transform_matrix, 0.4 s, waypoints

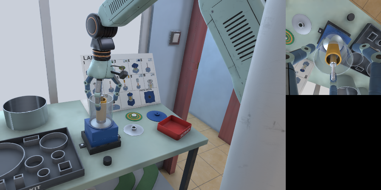R 501 174 188, -1 0 -100, -5 100 0, 92, tips 0 -53 146, 48 27 147, -47 27 146. Camera -107 358 503, 79 -46 -41, -46 -88 10
matrix: -0.999 -0.053 -0.007 0.501 -0.053 0.999 -0.002 0.174 0.007 -0.001 -1.000 0.188; gripper: 0.092; thumb: 0.000 -0.053 0.146; index: 0.048 0.027 0.147; middle: -0.047 0.027 0.146

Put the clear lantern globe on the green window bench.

matrix: -0.999 -0.053 -0.004 0.501 -0.053 0.999 -0.001 0.174 0.004 -0.001 -1.000 0.181; gripper: 0.078; thumb: 0.000 -0.048 0.146; index: 0.042 0.024 0.147; middle: -0.041 0.023 0.146
